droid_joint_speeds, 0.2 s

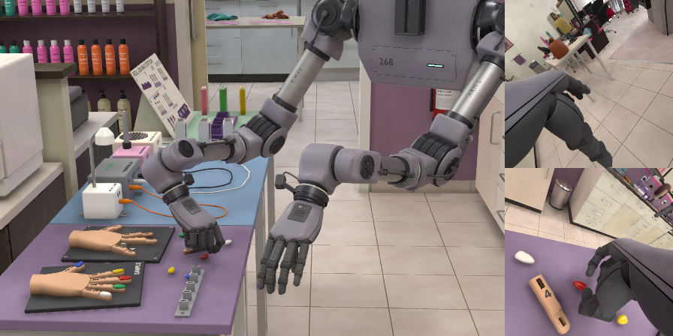R joints 16 24 82 62 -97 -85, 461 -339 18, 0 1 -100, 6 100 1, 9, tips 15 29 109, 22 64 110, 5 44 74, -11 40 66, -27 38 59. L joints 33 -17 73 159 63 -168, 676 17 139, 14 -4 -99, -99 -11 -14, 96, tips 15 12 123, 26 -105 124, 5 -106 125, -16 -106 122, -40 -102 103. Torso joints 498. Base. Camera 1729 704 739, -78 -55 -30, -57 82 -2

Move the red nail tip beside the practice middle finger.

[0.01, -0.04, -0.16, -0.03, 0.06, -0.14, 0.90, 0.000, 0.000, 0.000, 0.000, 0.000, 0.000, 0.000, 0.000, 0.000, 0.000, 0.000, 0.000, 0.000, 0.000, 0.000, 0.02, 0.00, -0.02, 0.00, -0.01, 0.01, 0.00, 0.000, 0.000, 0.000, 0.000, 0.000, 0.000, 0.000, 0.000, 0.000, 0.000, 0.000, 0.000, 0.000, 0.000, 0.000, 0.000, 0.000, 0.000, 0.00]
